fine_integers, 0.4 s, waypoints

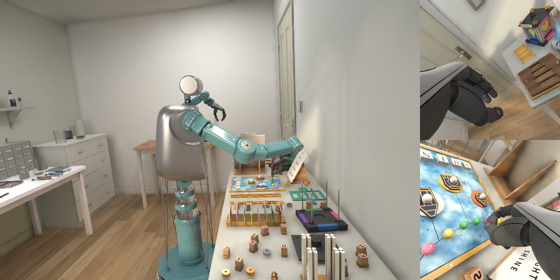R 520 -275 41, 0 -1 -100, -18 98 -1, 0, tips 33 78 95, 29 102 124, 5 40 64. L 360 400 334, 0 0 -100, -99 17 0, 20, tips 15 -29 124, 21 -64 125, 4 -64 125. Base. Camera -99 -1496 507, 19 97 -17, 98 -20 -8
52011,-27501,4079,2826,-31266,223,0,3265,7792,9477,2876,10217,12384,521,4030,6374,36020,39952,33403,-20204,24035,51,1986,1519,-2905,12402,2150,-6386,12522,431,-6395,12516,0,0,0

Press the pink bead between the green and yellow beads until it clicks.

52461,-26950,2424,2834,-31287,291,0,3264,7786,9472,2886,10984,12143,523,4052,6435,36013,39941,33349,-20205,24040,57,1997,1513,-2894,12402,2151,-6434,12523,434,-6452,12527,9,-11,-2
